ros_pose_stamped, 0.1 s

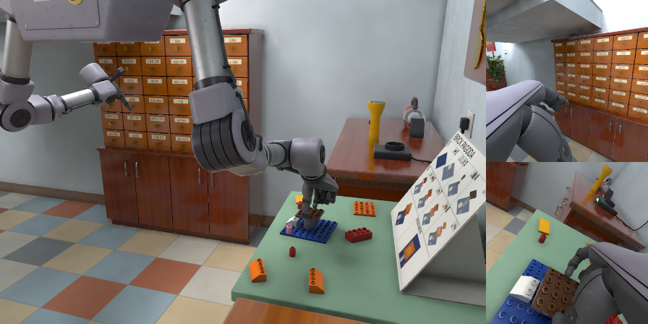R 351 -371 53, 0 5 -100, 100 -10 -1, 36, tips 15 12 113, 24 80 115, 5 45 63, -12 43 56, -28 40 51. L 511 436 294, 66 -9 -75, -46 -83 -30, 96, tips 15 12 123, 26 -105 124, 5 -106 125, -16 -106 122, -40 -102 103. Base. Camera -622 -661 496, 85 44 -29, 46 -89 -1
right_pose: {position: {x: 0.3508, y: -0.3713, z: 0.0530}, orientation: {x: -0.741, y: -0.671, z: -0.017, w: 0.019}}
right_gripper: {position: 0.0357}
right_thumb: {thumb_x: 0.0155, thumb_y: 0.0117, thumb_z: 0.1134}
right_index: {index_x: 0.0238, index_y: 0.0797, index_z: 0.1145}
right_middle: {middle_x: 0.0050, middle_y: 0.0451, middle_z: 0.0630}
right_ring: {ring_x: -0.0118, ring_y: 0.0430, ring_z: 0.0562}
right_little: {little_x: -0.0278, little_y: 0.0403, little_z: 0.0512}
left_pose: {position: {x: 0.5113, y: 0.4362, z: 0.2938}, orientation: {x: -0.891, y: 0.284, z: -0.350, w: 0.059}}
left_gripper: {position: 0.0960}
left_thumb: {thumb_x: 0.0150, thumb_y: 0.0120, thumb_z: 0.1231}
left_index: {index_x: 0.0259, index_y: -0.1054, index_z: 0.1244}
left_middle: {middle_x: 0.0050, middle_y: -0.1062, middle_z: 0.1253}
left_ring: {ring_x: -0.0161, ring_y: -0.1064, ring_z: 0.1217}
left_little: {little_x: -0.0397, little_y: -0.1020, little_z: 0.1032}
base: {forward: 0.0000, left: 0.0000, turn_left: 0.000}

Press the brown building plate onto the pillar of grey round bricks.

right_pose: {position: {x: 0.3507, y: -0.3720, z: 0.0575}, orientation: {x: -0.741, y: -0.671, z: -0.016, w: 0.020}}
right_gripper: {position: 0.0385}
right_thumb: {thumb_x: 0.0155, thumb_y: 0.0097, thumb_z: 0.1160}
right_index: {index_x: 0.0238, index_y: 0.0818, index_z: 0.1170}
right_middle: {middle_x: 0.0050, middle_y: 0.0452, middle_z: 0.0630}
right_ring: {ring_x: -0.0117, ring_y: 0.0430, ring_z: 0.0562}
right_little: {little_x: -0.0274, little_y: 0.0398, little_z: 0.0519}
left_pose: {position: {x: 0.5114, y: 0.4363, z: 0.2940}, orientation: {x: -0.890, y: 0.284, z: -0.351, w: 0.059}}
base: {forward: 0.0000, left: -0.0001, turn_left: 0.000}
